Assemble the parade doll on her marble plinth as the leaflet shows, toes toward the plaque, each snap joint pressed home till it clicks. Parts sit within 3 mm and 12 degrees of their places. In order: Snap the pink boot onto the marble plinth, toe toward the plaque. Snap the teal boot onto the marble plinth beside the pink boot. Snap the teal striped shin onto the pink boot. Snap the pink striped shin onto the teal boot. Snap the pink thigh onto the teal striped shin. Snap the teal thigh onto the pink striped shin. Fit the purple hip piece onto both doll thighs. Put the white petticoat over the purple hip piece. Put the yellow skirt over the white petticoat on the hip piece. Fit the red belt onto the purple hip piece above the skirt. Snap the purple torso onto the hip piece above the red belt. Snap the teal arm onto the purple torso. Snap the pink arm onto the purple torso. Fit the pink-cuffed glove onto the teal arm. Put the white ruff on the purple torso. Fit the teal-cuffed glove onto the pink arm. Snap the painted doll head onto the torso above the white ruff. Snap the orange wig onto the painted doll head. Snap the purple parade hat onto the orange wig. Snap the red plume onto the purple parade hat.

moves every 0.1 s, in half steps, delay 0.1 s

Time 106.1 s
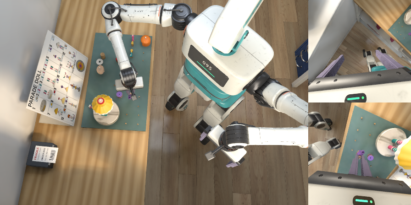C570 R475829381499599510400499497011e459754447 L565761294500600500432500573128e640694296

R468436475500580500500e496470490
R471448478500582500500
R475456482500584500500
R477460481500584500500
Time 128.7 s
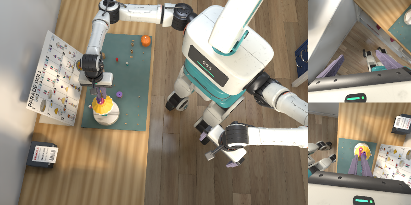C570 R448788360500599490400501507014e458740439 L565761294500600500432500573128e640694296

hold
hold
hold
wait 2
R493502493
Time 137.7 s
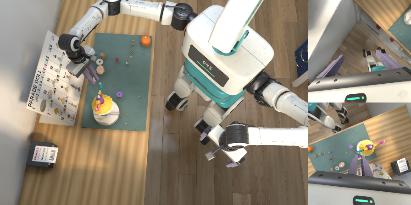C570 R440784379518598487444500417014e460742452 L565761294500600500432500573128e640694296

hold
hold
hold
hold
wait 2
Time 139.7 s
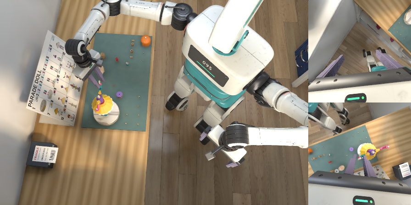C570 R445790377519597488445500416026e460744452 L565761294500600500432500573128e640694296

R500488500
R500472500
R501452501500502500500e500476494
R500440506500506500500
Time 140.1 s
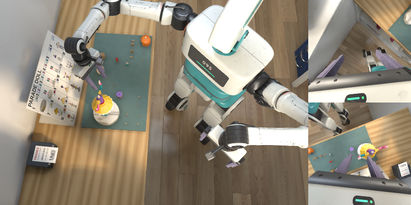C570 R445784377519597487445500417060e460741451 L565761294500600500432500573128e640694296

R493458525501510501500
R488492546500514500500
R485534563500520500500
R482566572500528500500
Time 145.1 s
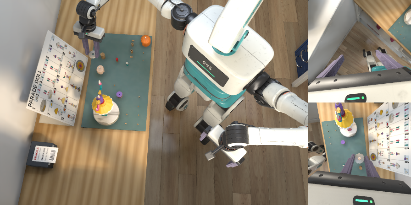C570 R433790410493598479405500532040e475745486 L565761294500600500432500573128e640694296

R517452389
R517452389e448486406
R517456389
R518464387
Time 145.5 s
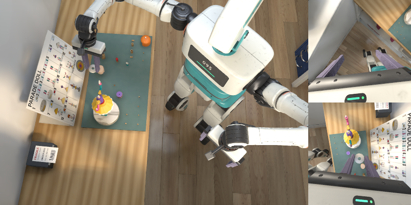C570 R437780385493598479405500532040e463743465 L565761294500600500432500573128e640694296

R518478393
R511506418
R506536448
R505542476
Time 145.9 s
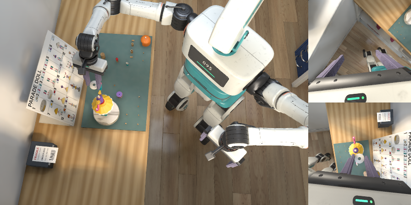C570 R440781367493598479405500532040e459742449 L565761294500600500432500573128e640694296

R502532493
R500516500
R499506501
hold
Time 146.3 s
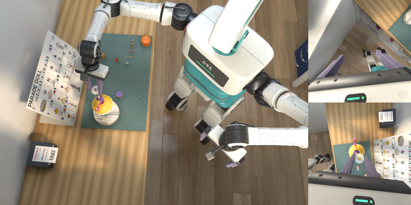C570 R440785366493597479405500532040e459744450 L565761294500600500432500573128e640694296

R500500500
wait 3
R505502490
R509506481
R512516475
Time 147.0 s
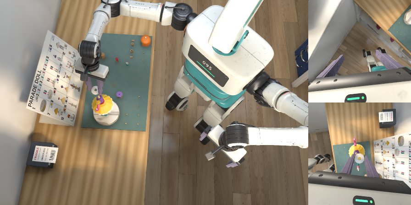C570 R441785365493597479405500532040e459744448 L565761294500600500432500573128e640694296

R511524476
R508524488
R503522497
R500518500
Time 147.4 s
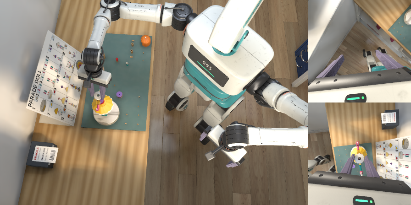C570 R443790361493597479405500532040e459746446 L565761294500600500432500573128e640694296

R500516500
hold
R500502500
hold
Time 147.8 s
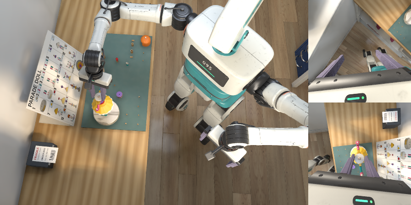C570 R443793361493597479405500532040e459747447 L565761294500600500432500573128e640694296

hold
R500500500500500500515
hold
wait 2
R500492500
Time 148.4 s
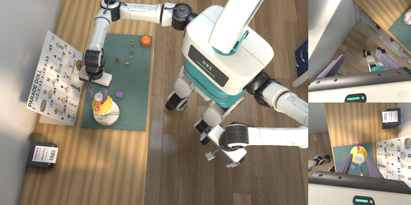C570 R443793361493597479405500532055e459747447 L565761294500600500432500573128e640694296

R500480500
R500458500
R500432500501502499500
R504422510503504497500
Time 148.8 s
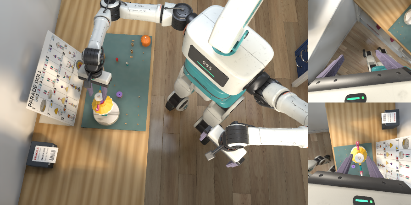C570 R443786361493597479405500532055e459743445 L565761294500600500432500573128e640694296

R512430530504508499500
R519464556506514497500
R525510580507518496500
R529548593509522495500e516512578
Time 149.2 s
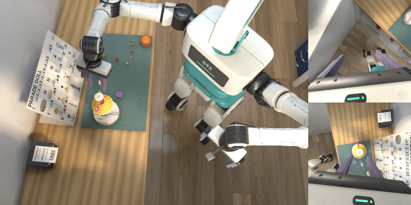C570 R446775370493598483408500540055e460741451 L565761294500600500432500573128e640694296

R531568597513528493500
R533574597514536492476
R535576596515540489500
R535576596515542486500
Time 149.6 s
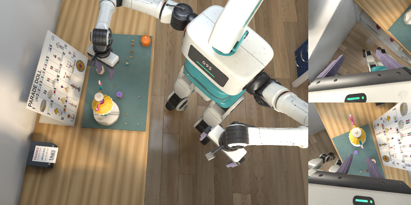C570 R453790391494600493421500561055e465745469 L565761294500600500432500573128e640695296

R536574595515546484500
R538574593513546482500
R539574595512542483500
R536574592510540485500
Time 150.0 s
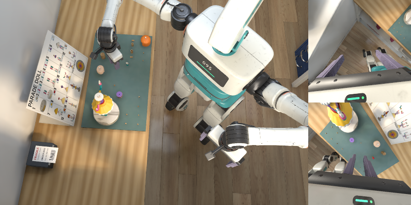C570 R461806413506600503446500584031e475747485 L565761294500600500432500573128e640695296

R534578589508536485500
R530586579506530486500
R526596566503524489500
R520598547502518493500
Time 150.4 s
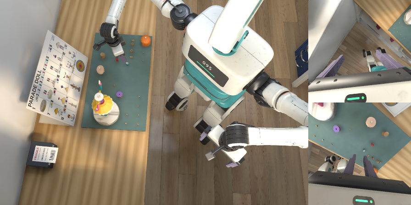C570 R468825431518598506470500595031e485745496 L565761294500600500432500573128e640695296

R512592527502512496500
R504574513503508497500
R501548504
R500524500
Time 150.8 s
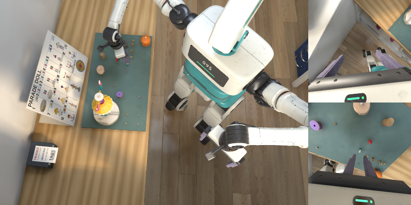C570 R470844437523597506478500598031e483746495 L565761294500600500432500573128e640695296

R500510500499500501500
hold
hold
hold
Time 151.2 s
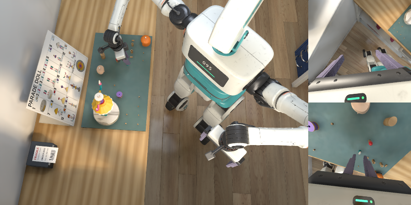C570 R471846437522597505478500598031e483746495 L565761294500600500432500573128e640695296

hold
R497508497
R496518496
R497532497
R499540499
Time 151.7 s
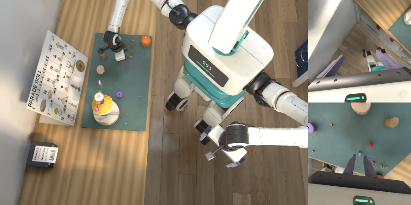C570 R470850436522597505478500598031e482747493 L565761294500600500432500573128e640695296

R500536500
R500524500500500500470
hold
hold
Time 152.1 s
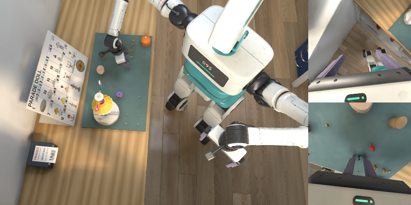C570 R470855436523597505478500598031e480749491 L565761294500600500432500573128e640695296

R500500500
hold
hold
R500498500
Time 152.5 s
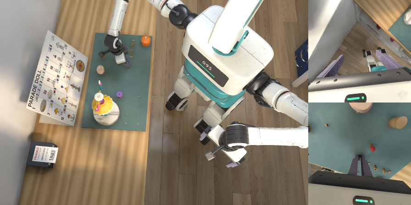C570 R470855436522597505478500598012e480749491 L565761294500600500432500573128e640695296

R500488500
R500472497
R502454493500502500500
R502438482500506500500
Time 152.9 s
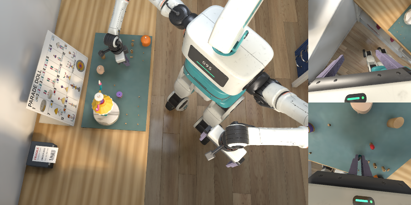C570 R470849436522597505479500598012e482747493 L565761294500600500432500573128e640695296

R506430451500512500500
R508428424500518500500
R510428406501524499500
R511428397500530500500e455512452
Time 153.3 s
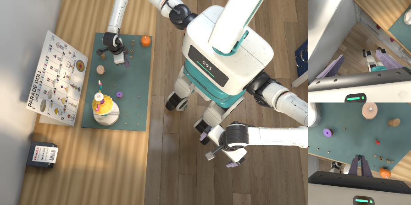C570 R472833421522597502492500600012e478749489 L565761294500600500432500573128e640695296

R509430396500538500500e454504445
R507430396499544499500
R498428395499550499500
R488428396499554499500
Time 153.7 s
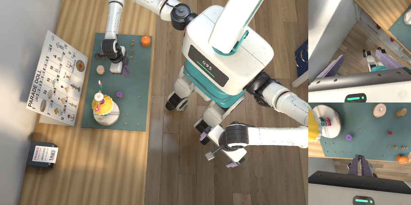C570 R473817397521598495525500597012e468749475 L565761294500600500432500573128e640694296

R477428399500558500500
R468426401500558500500
R458426405500554500500
R449428410499552501500
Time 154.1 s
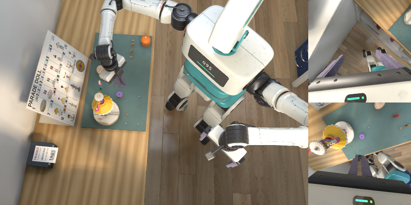C570 R466801375518597487563499578012e461747458 L565761294500600500432500573128e640694296

R441430416499546501500
R435430418499540501500e489464420
R432434418499532501500
R432440421499526501500
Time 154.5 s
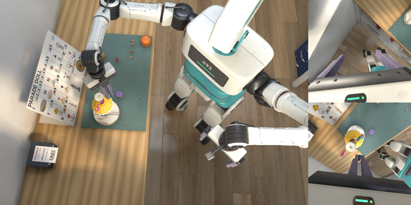C570 R452785356513597482584499555012e458739440 L565761294500600500432500573128e640694296

R441462434500520503500
R455488449500514503500
R473512471
R488524490499502501500
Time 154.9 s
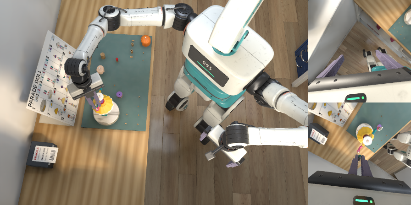C570 R443781345511597480589499545012e460736426 L565761294500600500432500573128e640694296

R497518500
hold
R500502500
hold
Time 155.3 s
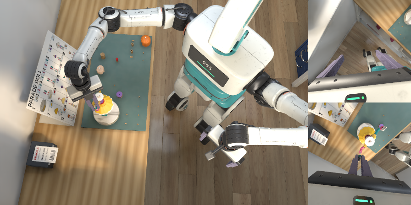C570 R443783345510597480589500545012e459737427 L565761294500600500432500573128e640694296

hold
hold
hold
R500510503500502500500
R501520504500504500500
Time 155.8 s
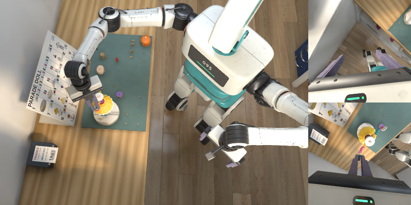C570 R443784345510597480590500544012e459738427 L565761294500600500432500573128e640694296

R500524503
R500522500
R500520500
R500516500
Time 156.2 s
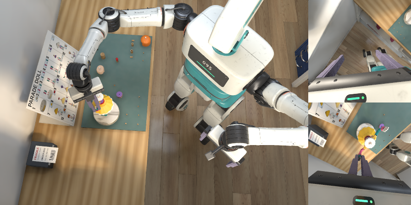C570 R443789345510597480590500543012e459740428 L565761294500600500432500573128e640694296

R500508500
hold
hold
R500500500500500500514
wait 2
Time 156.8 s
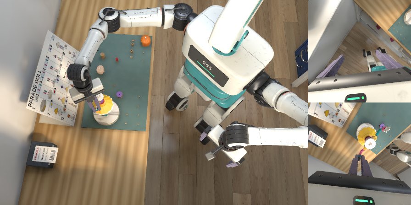C570 R443790345510597480590500543012e459741428 L565761294500600500432500573128e640694296

hold
hold
hold
R500494500
R500482500
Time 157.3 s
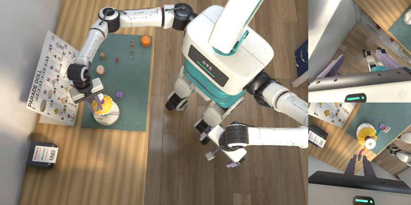C570 R443790345510597480590500543026e459740428 L565761294500600500432500573128e640694296

R496468504500502500500
R492456512501502501500
R478468532504504502500
R461498558506506503500
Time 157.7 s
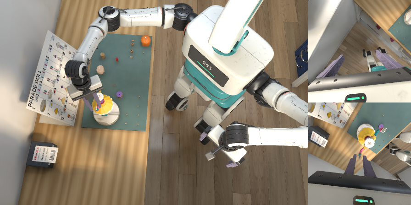C570 R441782347509598480591500542026e459737429 L565761294500600500432500573128e640694296

R446528577508508503500
R442546587511512503500
R444556590513516505500
R451560595517518506500
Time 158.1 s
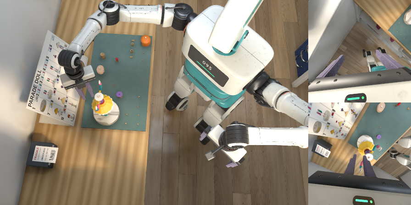C570 R429789364505599486594500535026e458740441 L565761294500600500432500573128e640694296

R464562599520520506532
R478562603520522506500
R492562606521522505500
R508560605521522502500
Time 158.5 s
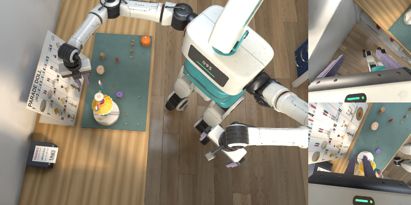C570 R422803387499600500598501519026e460745453 L565761294500600500432500573128e640694296

R520560604521520502500e515512560
R529560601518518502500e519508562
R533564595516516499500
R534572589513514499500
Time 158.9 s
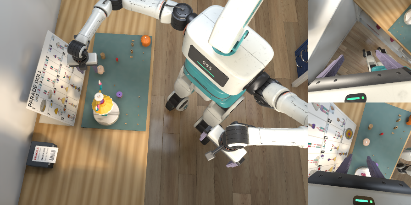C570 R427817410499599515600501504058e464747467 L565761294500600500432500573128e640694296

R529576572510510499500
R520576547507506499500
R509564524506504500500
R503544509503502500500
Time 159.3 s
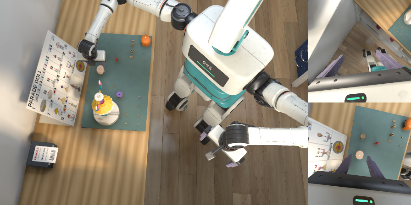C570 R432833424500598522600500497058e467751473 L565761294500600500432500573128e640694296

R500524500
hold
R499502499
hold
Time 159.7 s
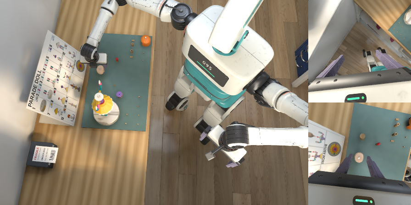C570 R432838424500597522600500497058e467752472 L565761294500600500432500573128e640694296

hold
hold
R500508500500502500500
R500520500
R500534500500502500500
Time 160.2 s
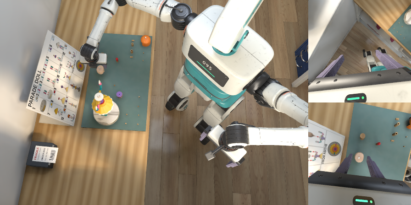C570 R432839424501597522600500496058e466752472 L565761294500600500432500573128e640694296

R500542500
R500536500
R501524499500500500460
R499510499500500500460
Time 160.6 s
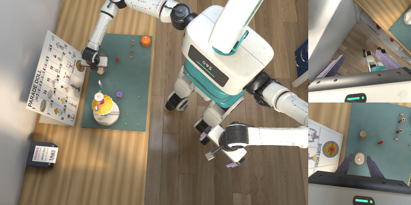C570 R432847424501597523600500495058e466755470 L565761294500600500432500573128e640694296

R500502500500500500460
R500500500
hold
hold
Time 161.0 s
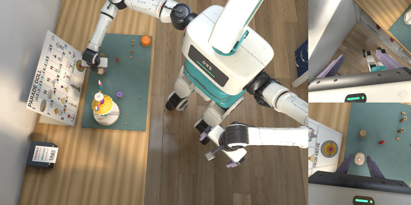C570 R432848424501597523600500495053e466755470 L565761294500600500432500573128e640694296

R500500500500500500460
R500500500500500500490
R500498500500500500490
R500486500500500500490
R500470500
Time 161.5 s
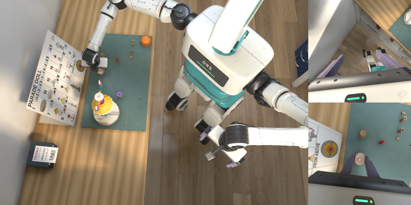C570 R432848424501597523600500495041e466754470 L565761294500600500432500573128e640694296

R500442500
R500414500500496500500
R500392500500482500500e506468519
R499380499501464499500
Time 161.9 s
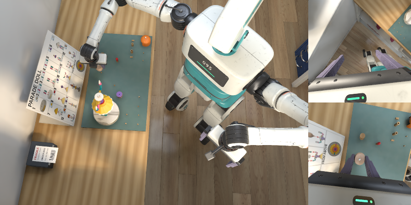C570 R432832424500598522600501499041e468749474 L565761294500600500432500573128e640694296

R497378494501440499500
R498386489501422499500
R496402484501416499500
R497416479501414499500
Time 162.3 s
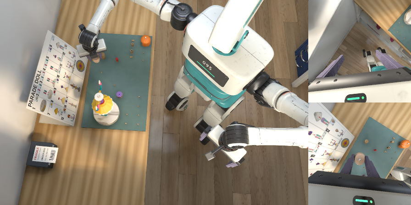C570 R432806422489598520589500546041e469745477 L565761294500600500432500573128e640694296

R497428476500414500500
R498436474500412500500
R501444469500412500500
R503448462500412500500
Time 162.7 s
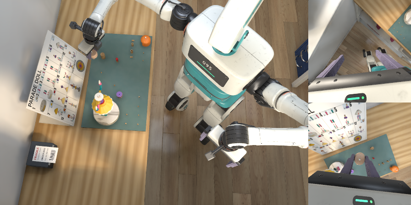C570 R431790417480597509541500591041e470743479 L565761294500600500432500573128e640694296

R504454455500412500500e499488496
R505460449500414500500e496486493
R506470442500414500500
R508478435500412500500
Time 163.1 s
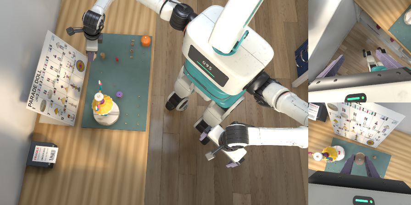C570 R432781406478597494475500597041e469740476 L565761294500600500432500573128e640694296

R510486428500412500500
R511492421500412500500
R514494410499412501500
R516492400497416500500e475486435
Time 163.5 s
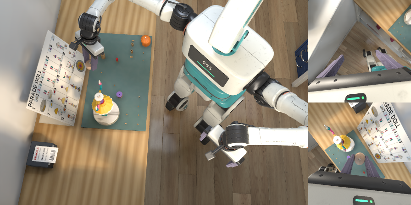C570 R435778389487598483420500560041e464739466 L565761294500600500432500573128e640694296

R516494400500426500500
R515496407499440501500
R509502434499462501500
R505504465499480501500
